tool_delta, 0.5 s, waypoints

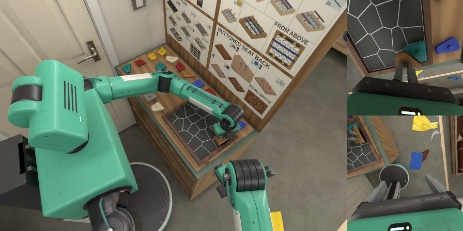R 155 668 111, 0 100 0, 44 0 -90, 110. L 222 883 400, 0 100 0, 98 -1 20, 13. Base. Camera 965, -2 86 51, 100 2 0

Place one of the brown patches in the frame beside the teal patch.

R500500500500500500500 L499498529500500500487 B500500500
